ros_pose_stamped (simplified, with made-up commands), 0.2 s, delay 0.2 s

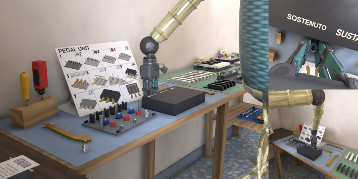R 735 -310 28, -5 0 -100, -1 100 0, 20. Camera -124 826 432, 62 -74 -26, -76 -65 0
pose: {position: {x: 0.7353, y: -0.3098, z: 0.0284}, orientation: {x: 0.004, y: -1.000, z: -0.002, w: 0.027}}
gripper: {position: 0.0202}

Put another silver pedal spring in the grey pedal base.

pose: {position: {x: 0.7356, y: -0.3094, z: 0.0349}, orientation: {x: 0.004, y: -1.000, z: -0.002, w: 0.028}}
gripper: {position: 0.0114}
